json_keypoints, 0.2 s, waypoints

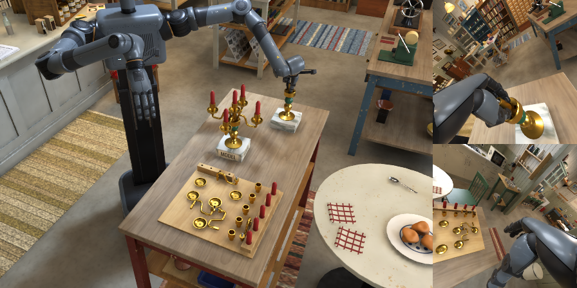R 606 -27 426, 0 0 -100, 100 0 0, 96, tips 17 -13 122, 29 106 123, 6 107 125, -18 107 121. L 342 699 220, -5 4 -100, 95 -31 -6, 10, tips 15 -35 123, 25 -61 124, 6 -61 125, -14 -43 56. Base. Camera 1798 -141 1205, -74 23 -63, 30 95 0
{"right": {"points": [605.7, -26.5, 545.7, 547.7, -26.6, 425.7, 663.7, -26.5, 425.6], "thumb": [16.9, -12.7, 121.9], "index": [29.1, 106.0, 123.5], "middle": [5.6, 107.0, 124.6], "ring": [-18.0, 106.8, 121.1]}, "left": {"points": [347.3, 694.7, 339.6, 355.8, 694.6, 219.0, 327.5, 703.8, 220.7], "thumb": [15.0, -34.6, 122.5], "index": [24.7, -60.6, 124.2], "middle": [5.6, -61.4, 124.6], "ring": [-13.6, -43.0, 56.2]}, "base": [0.0, 0.0, 0.000]}

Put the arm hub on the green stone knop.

{"right": {"points": [605.4, -26.9, 545.6, 547.4, -26.9, 425.6, 663.4, -26.9, 425.6]}, "left": {"points": [346.9, 693.6, 327.3, 351.1, 695.5, 207.0, 332.0, 701.5, 208.1], "thumb": [18.1, -56.6, 113.7], "index": [23.8, -48.0, 119.5], "middle": [5.6, -49.9, 119.3], "ring": [-13.5, -43.0, 56.1]}, "base": [-0.2, 0.0, 0.000]}
